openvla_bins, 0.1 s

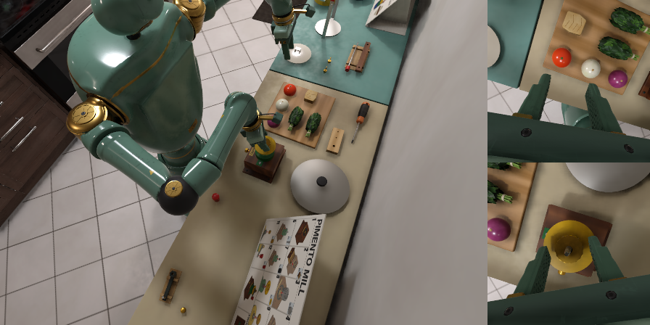R 71 -73 898, 39 38 84, 9 89 -44, 50. L 165 -407 968, 27 48 83, -31 86 -40, 46. Base. Camera 940, -5 -43 -90

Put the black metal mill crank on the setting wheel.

124 124 120 128 128 128 115 128 128 128 128 128 128 106 128 128 128
